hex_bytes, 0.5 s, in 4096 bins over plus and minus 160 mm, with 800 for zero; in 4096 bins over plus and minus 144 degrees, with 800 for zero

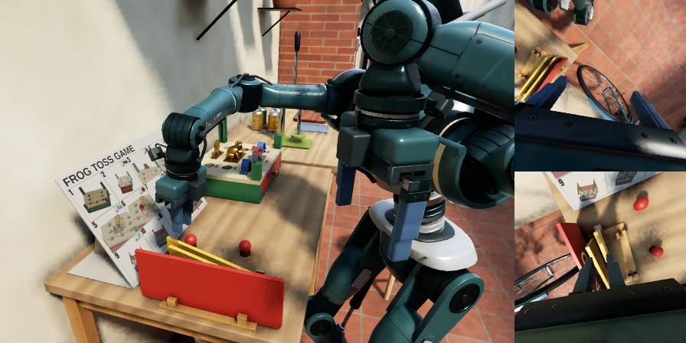R -157 380 585, -11 99 6, 41 -1 91, 22. L 137 209 333, 0 100 -1, 24 -1 -97, 110. Base. Camera 563, 0 40 91, 100 -1 0

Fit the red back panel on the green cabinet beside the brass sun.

7B15FC83C80C8087A5CDF800800800800800800000800800800
